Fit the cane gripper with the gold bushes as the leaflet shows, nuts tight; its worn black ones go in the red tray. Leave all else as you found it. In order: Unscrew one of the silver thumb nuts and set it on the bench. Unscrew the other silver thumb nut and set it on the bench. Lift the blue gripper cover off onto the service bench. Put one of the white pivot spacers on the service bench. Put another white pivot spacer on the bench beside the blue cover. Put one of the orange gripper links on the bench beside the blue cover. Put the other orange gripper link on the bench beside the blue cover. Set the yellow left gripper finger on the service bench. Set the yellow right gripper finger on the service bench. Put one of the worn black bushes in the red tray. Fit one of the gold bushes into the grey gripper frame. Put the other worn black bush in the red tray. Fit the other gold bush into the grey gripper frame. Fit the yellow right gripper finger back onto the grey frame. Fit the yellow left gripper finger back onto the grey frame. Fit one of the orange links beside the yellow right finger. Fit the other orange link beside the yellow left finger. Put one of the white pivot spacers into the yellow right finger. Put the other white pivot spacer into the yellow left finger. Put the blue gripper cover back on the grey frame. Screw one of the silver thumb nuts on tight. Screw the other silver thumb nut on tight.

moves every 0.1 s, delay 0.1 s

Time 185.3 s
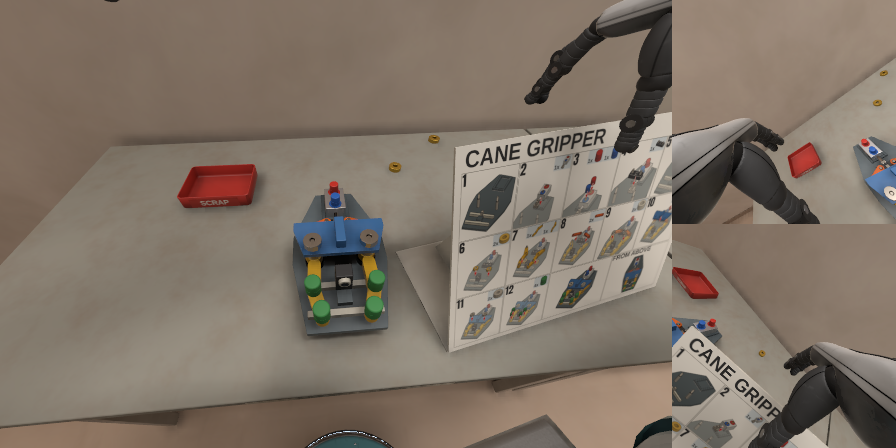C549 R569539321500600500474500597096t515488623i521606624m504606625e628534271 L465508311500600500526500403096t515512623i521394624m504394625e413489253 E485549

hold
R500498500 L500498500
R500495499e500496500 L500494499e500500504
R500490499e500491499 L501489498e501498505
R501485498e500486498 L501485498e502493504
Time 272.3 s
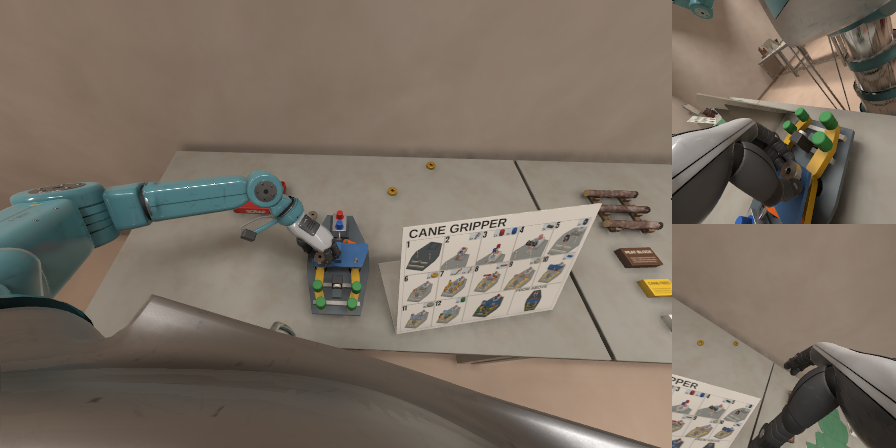C557 R612538301500600500526500597096t515488623i521606624m504606625e632537229 L490644315506600498405507530022t515473624i524436625m506436625e401581299 E515557

L500501498500450500500e492536449
L500501498501448500500
L500500499501446500500
L501500499501443500500
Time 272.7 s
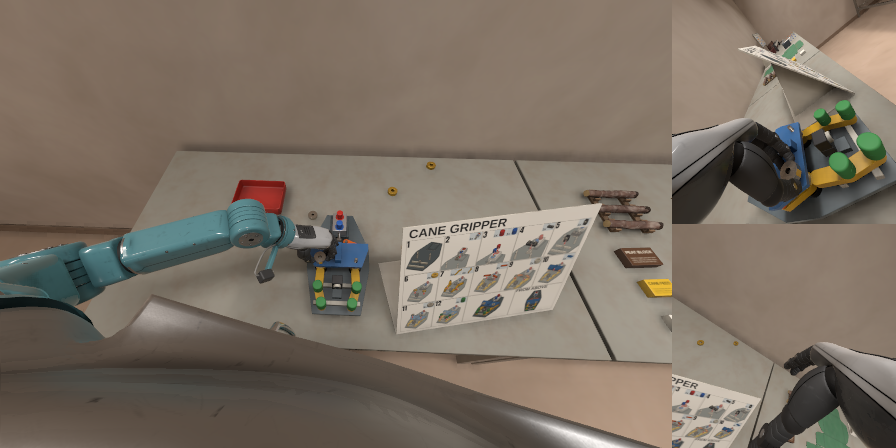C557 R612538301500600500526500597096t515488623i521606624m504606625e632537229 L490644315507600502406507467022t515473624i524436625m506436625e397594279 E515557

L500500499501441500500
L500500500501440500500
L500500500500440501500e573529459
L500500500500441501500e574518475
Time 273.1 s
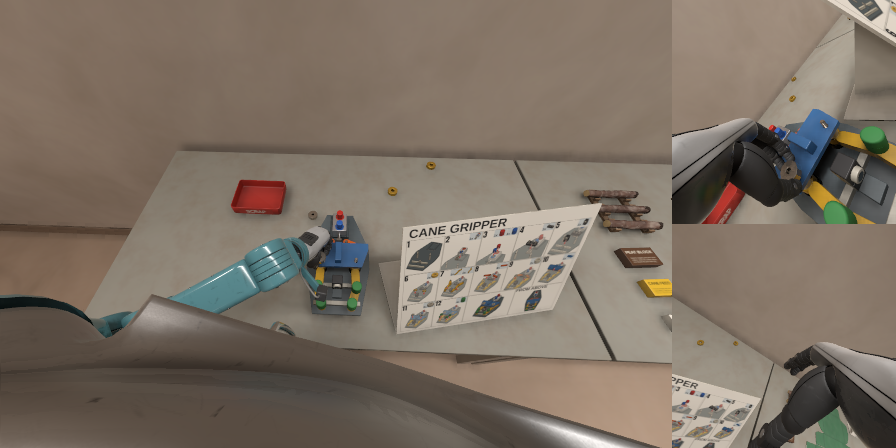C557 R612538301500600500526500597096t515488623i521606624m504606625e632537229 L490644315504600507460508409022t515473624i524436625m506436625e416612257 E515557

L501500500500444501500
L501500499500453501500
L501500499500465501500e541499503
L501500499500481501500
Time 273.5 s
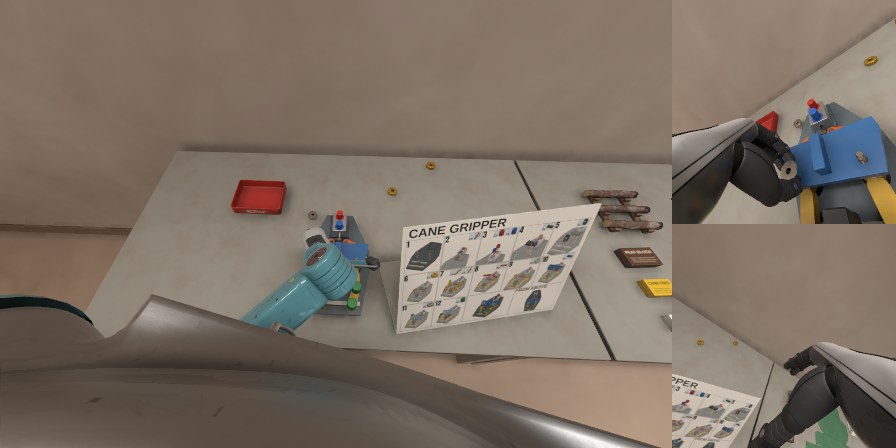C557 R612538301500600500526500597096t515488623i521606624m504606625e632537229 L489644315498600506546507411022t515473624i524436625m506437625e444617249 E515557

hold
L500500500500499501500t502488497i498506498m500508497
hold
hold
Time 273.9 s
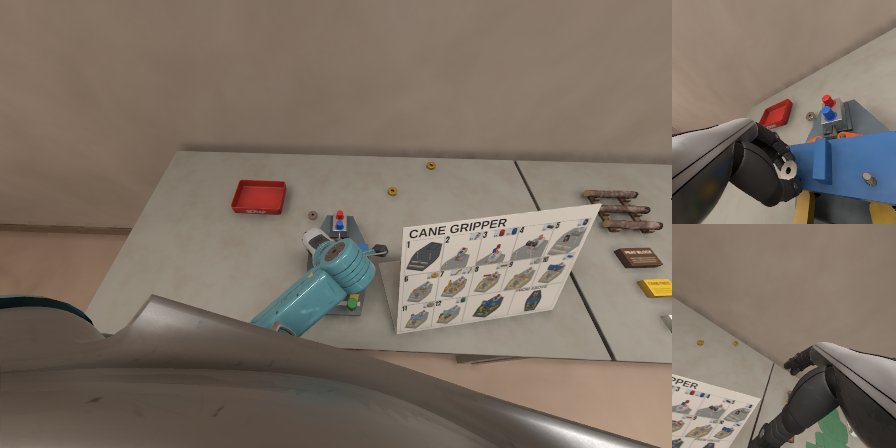C557 R612538301500600500526500597096t515488623i521606624m504606625e632537229 L490644315495600506560507420022t515474624i524436625m506437625e449617251 E515557

L500500500500501500500t501494498i500503499m500504498
L500500499500505500500t499500500i501500500m500501500
L500498499500516500500t500501500i500499500m500499500
L500496500500528500500t499501500i500499500m500498500e465501505
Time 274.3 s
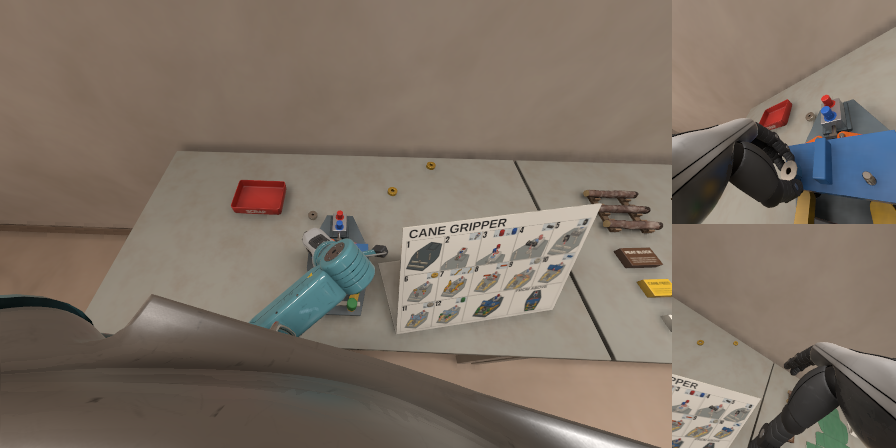C557 R612538301500600500526500597096t515488623i521606624m504606625e632537229 L490644315495600506559508420023t516474624i524436625m506436625e448617250 E515557

L500495500499542500500t500502500i500498500m500498500e447498511
L499494500499552500500t500502500i500498500m500497500e435492517
L499496500499557499500t500504500i500494500m500494500e429483525
L500498500499558499500t500502500e429473535
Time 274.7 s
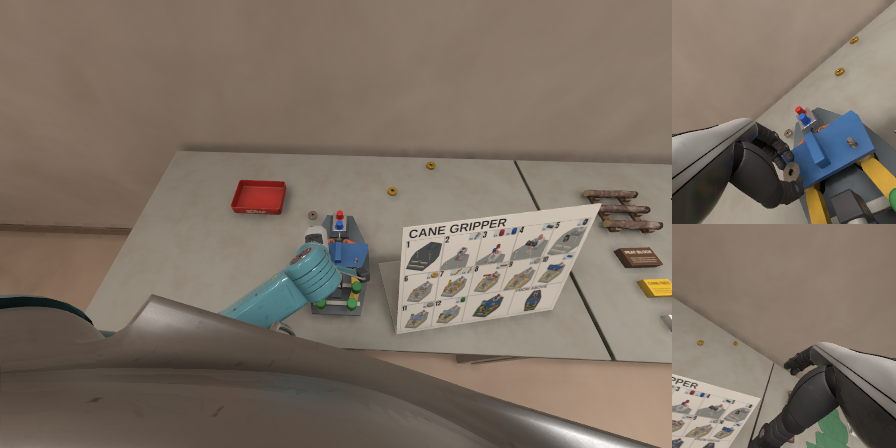C557 R612538301500600500526500597096t515488623i521606624m504606625e632537229 L490643315498600507515507401028t516476624i524433625m506434626e428616255 E515557

L500499500499559500500
L500499500499559500500
L499499501499556499500
L498499502498554499500
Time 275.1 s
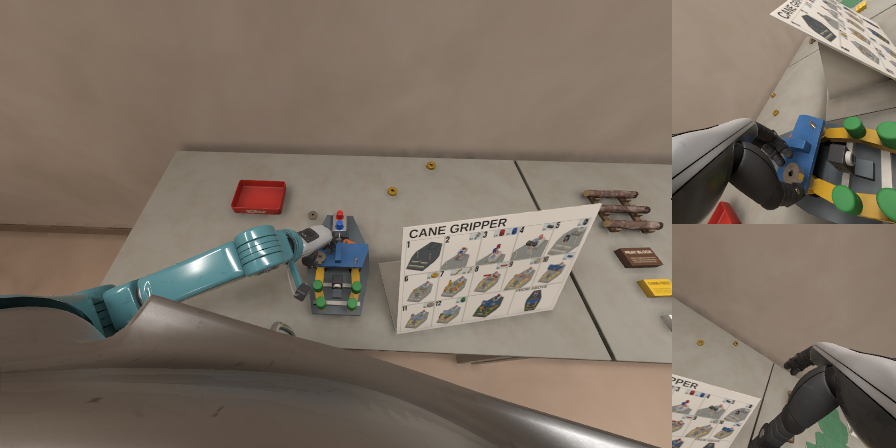C557 R612538301500600500526500597096t515488623i521606624m504606625e632537229 L490642314502600505428505431036t515479624i524428625m506428626e402602272 E515557

L499499503498552499500
L499499503499551499500
L500499503499552500500e519487533
L501499502499556500500
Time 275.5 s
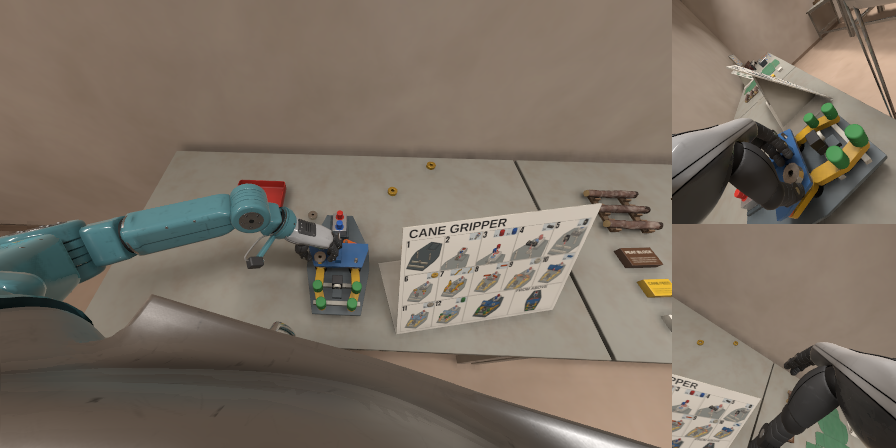C557 R612538301500600500526500597096t515488623i521606624m504606625e632537229 L489642314505600501400505500036t515479624i524428625m506428626e397586290 E515557

L502499501499558500500
L502499501500559500500
L502499501500559500500
L501500501500560501500
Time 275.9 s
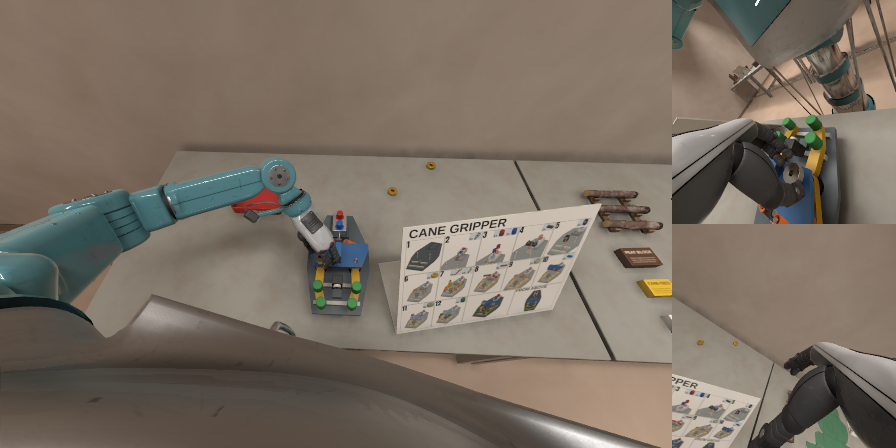C557 R612538301500600499526500597096t515488623i521606624m504606625e632537229 L489642315503600497432504573036t515479624i524428625m506428626e413586303 E515557

L501502500500559501500
L501504500501557501500
L501504500501551501500e542485515
L501504501501541501500e532480515
